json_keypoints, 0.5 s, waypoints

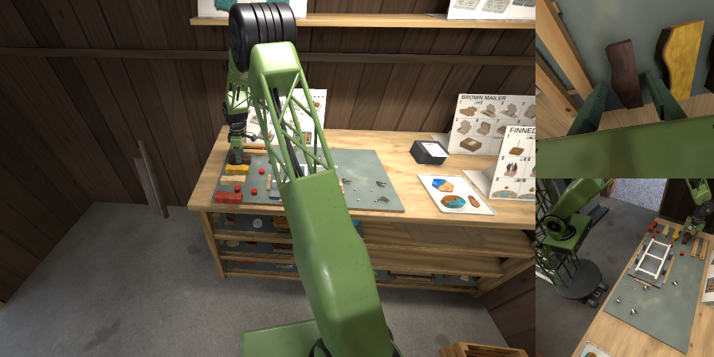R 904 181 884, 0 0 -100, -97 22 0, 62. Base. Camera 23 182 1534, 73 -11 -67, -15 -99 0
{"arm": {"points": [904.3, 181.1, 1003.8, 944.5, 172.0, 883.9, 864.5, 190.3, 883.8]}, "base": [0.0, 0.0, 0.000]}

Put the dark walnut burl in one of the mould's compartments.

{"arm": {"points": [903.9, 180.8, 998.8, 917.6, 177.8, 878.8, 891.0, 183.9, 878.8]}, "base": [0.0, 0.1, 0.000]}
